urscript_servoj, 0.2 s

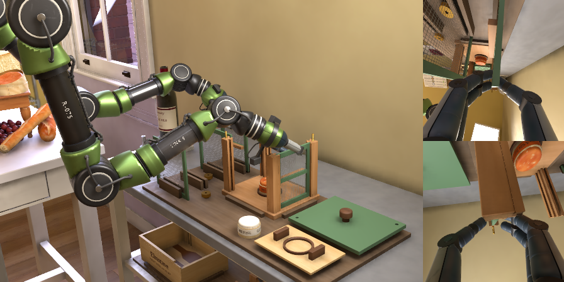R joints 12 4 110 -25 -58 -85, 652 -343 188, 80 14 -59, -13 99 7, 23, tips 0 -21 145, 12 19 146, -12 20 147. L joints -5 27 74 42 -52 -162, 708 -9 172, 3 -81 -59, 100 4 0, 0, tips 0 9 144, 12 -7 146, -12 -8 146. Torso joints 709. Base. Camera -236 -1290 688, 52 78 -34, 82 -57 -6
servoj([0.2156, 0.0657, 1.9267, -0.4427, -1.0198, -1.4881]) # right
rq_move(208) # right
set_thumb([0.000, -0.021, 0.145]) # right
set_index([0.012, 0.019, 0.146]) # right
set_middle([-0.012, 0.020, 0.147]) # right
servoj([-0.0940, 0.4791, 1.2895, 0.7334, -0.9049, -2.8340]) # left
rq_move(255) # left
set_thumb([0.000, 0.009, 0.144]) # left
set_index([0.012, -0.007, 0.146]) # left
set_middle([-0.012, -0.008, 0.146]) # left
set_torso([0.709])
set_base([0.000, 0.000, 0.0000])

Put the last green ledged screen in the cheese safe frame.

servoj([0.2524, 0.0467, 2.1056, -0.3752, -1.1623, -1.5979]) # right
rq_move(114) # right
set_thumb([0.000, -0.048, 0.145]) # right
set_index([0.012, 0.047, 0.146]) # right
set_middle([-0.012, 0.047, 0.147]) # right
servoj([-0.1000, 0.4912, 1.4182, 0.6501, -0.9997, -2.7020]) # left
set_thumb([0.000, -0.014, 0.130]) # left
set_index([0.012, 0.011, 0.137]) # left
set_middle([-0.012, 0.011, 0.136]) # left
set_base([0.000, 0.000, 0.0001])
